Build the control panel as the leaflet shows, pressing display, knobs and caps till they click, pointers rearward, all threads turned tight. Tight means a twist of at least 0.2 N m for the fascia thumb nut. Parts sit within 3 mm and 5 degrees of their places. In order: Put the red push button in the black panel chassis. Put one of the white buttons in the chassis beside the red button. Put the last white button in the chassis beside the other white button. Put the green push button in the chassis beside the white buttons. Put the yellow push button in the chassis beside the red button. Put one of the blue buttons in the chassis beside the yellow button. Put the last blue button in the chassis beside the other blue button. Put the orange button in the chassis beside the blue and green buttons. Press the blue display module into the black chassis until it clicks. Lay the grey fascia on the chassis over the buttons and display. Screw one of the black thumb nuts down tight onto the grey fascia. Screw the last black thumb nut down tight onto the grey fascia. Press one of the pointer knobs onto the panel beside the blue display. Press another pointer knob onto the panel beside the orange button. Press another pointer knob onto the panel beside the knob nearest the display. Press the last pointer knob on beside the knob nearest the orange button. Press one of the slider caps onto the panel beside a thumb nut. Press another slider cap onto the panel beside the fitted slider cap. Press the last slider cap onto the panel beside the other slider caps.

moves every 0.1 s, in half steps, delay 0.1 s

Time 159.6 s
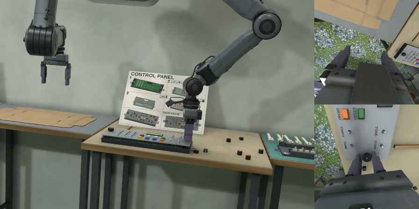C509 R538591595500600500502500600032e595472572 L391550634500600500600500493094e404503545

hold
hold
hold
R501500498500546500500
R501500498500592500500
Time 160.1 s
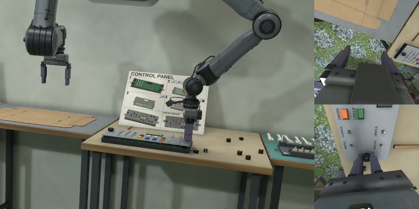C509 R538591596500600500502500600023e595472572 L391550634500600500600500493094e404503545

R501500498500606500500
R501500498500608500500
R501500498500608500500
R501500498500608500500e492508468
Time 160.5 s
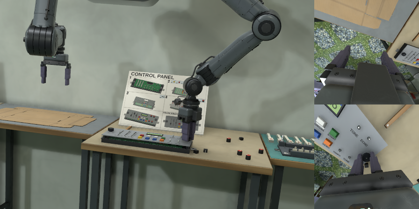C509 R538591596500600500571500571023e594473567 L391550634500600500600500493094e404503545

R501500498500608500500
R501500498500608500500
R501500498500608500500
R501500498500608500500
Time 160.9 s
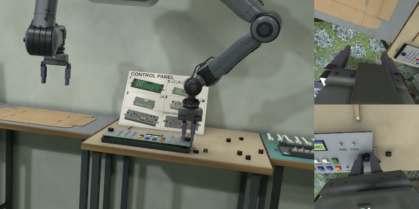C509 R537591595500600500599500485023e592475561 L391550634500600500600500493094e404503545

R501500498500608500500
R501500498500606500500e480512458
R501500498500606500500
R501500498500608500500
